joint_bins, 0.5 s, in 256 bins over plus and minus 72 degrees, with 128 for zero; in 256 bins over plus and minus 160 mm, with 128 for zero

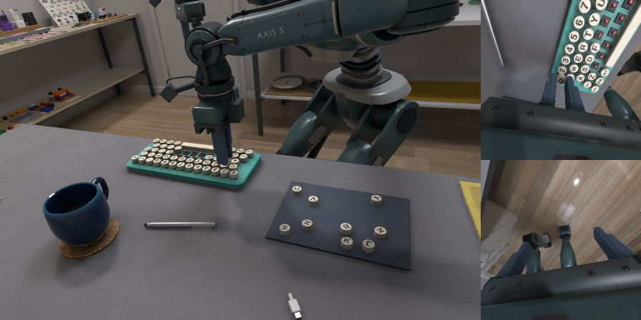R joints 108 46 -88 116 -72 98 -109, 382 -166 186, 0 0 -100, 0 -100 0, 110. L joints 105 52 -110 97 98 -80 0, 481 275 68, 0 -1 -100, -68 -73 0, 15. Torso joints 251. Base. Camera 648 794 385, -30 -80 -52, -91 41 -10

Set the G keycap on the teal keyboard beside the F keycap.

128 128 128 128 128 128 128 255 122 109 133 119 129 128 70 0 127 128 128 128
